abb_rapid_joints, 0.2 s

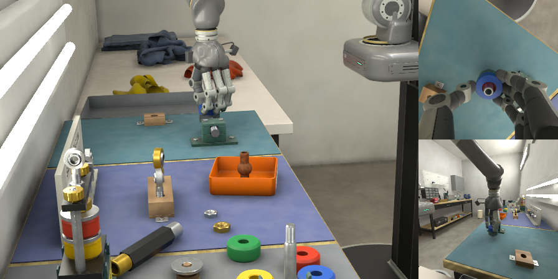R joints 6 37 25 100 -35 55 -102, 604 129 931, 0 0 -100, -43 90 0, 51, tips 0 -36 175, 30 23 177, 0 38 178, -30 22 177. Torso joints 770. Camera 839 1960 1399, -12 -95 -29, -99 14 -3
MoveAbsJ [6.2,36.6,25.3,100.3,-34.6,55.4,-101.8], vmax, fine, tool0;
g_MoveTo 50.7;
Set_thumb [0.0,-36.2,175.4];
Set_index [30.3,22.9,176.9];
Set_middle [0.0,37.8,178.3];
Set_ring [-30.3,21.7,176.9];
Set_torso [770.3];

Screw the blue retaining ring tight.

MoveAbsJ [1.9,35.2,19.7,100.8,-29.7,54.2,-78.2], vmax, fine, tool0;
g_MoveTo 35.8;
Set_thumb [0.0,-6.3,165.5];
Set_index [30.3,11.3,173.1];
Set_middle [0.0,16.8,173.3];
Set_ring [-30.3,8.2,172.0];
